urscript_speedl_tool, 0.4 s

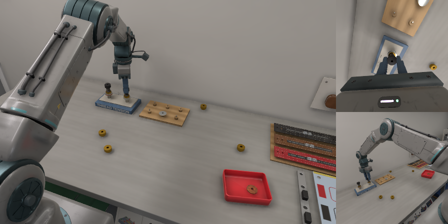R -165 523 889, 0 100 -1, 15 -1 -99, 24. Base. Camera 1435, 2 58 81, 100 -3 0

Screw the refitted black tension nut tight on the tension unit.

speedl(in_tool([0.000, 0.000, 0.000, 0.01, 0.00, 1.87]), a=5)
rq_move(217)
set_base([0.000, 0.000, 0.000])
